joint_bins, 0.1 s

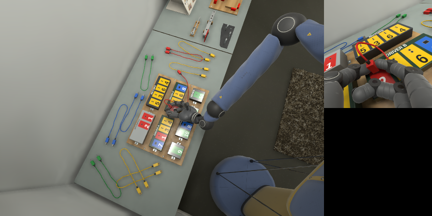R joints 76 6 -129 94 -8 -69 -117, 782 178 900, 82 20 -53, 3 -95 -32, 0, tips 0 -26 170, 15 2 169, -15 -26 119. Torso joints 938. Base. Camera 486 414 2005, 28 -16 -95, -62 -79 -5

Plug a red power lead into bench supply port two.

128 128 129 128 127 128 128 0 128 128 128 128 128 128 128 128 128 128 128 128 128
